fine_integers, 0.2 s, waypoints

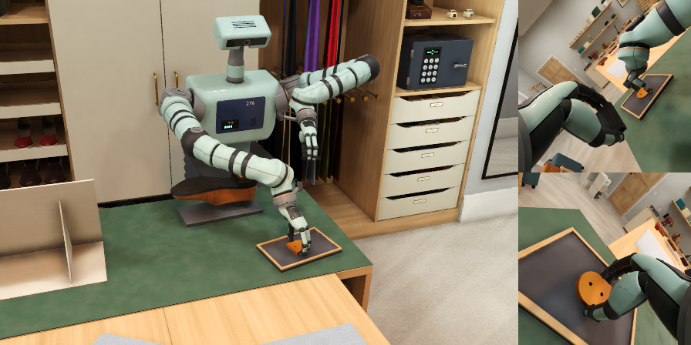R 713 -60 20, 0 0 -100, 99 13 0, 49, tips 13 8 104, 18 69 105, 3 70 105. L 508 66 183, 32 -12 -94, -93 16 -33, 45, tips 12 -12 105, 17 -68 105, 3 -69 105. Base. Camera 1745 -621 785, -83 36 -42, 38 92 2
71337,-6016,1983,20755,23582,72,4855,1279,809,10449,1791,6883,10536,328,6964,10499,50839,6642,18305,-18810,22583,-4497,4452,1244,-1158,10452,1712,-6841,10547,292,-6899,10527,0,0,0

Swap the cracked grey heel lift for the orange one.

71309,-5999,2057,20770,23613,13,3288,1382,2245,10330,1791,5883,10436,328,6417,10404,50913,6657,18283,-18809,22585,-4481,2967,1589,-5157,9056,1730,-4120,9925,358,-5387,10152,1,-5,0
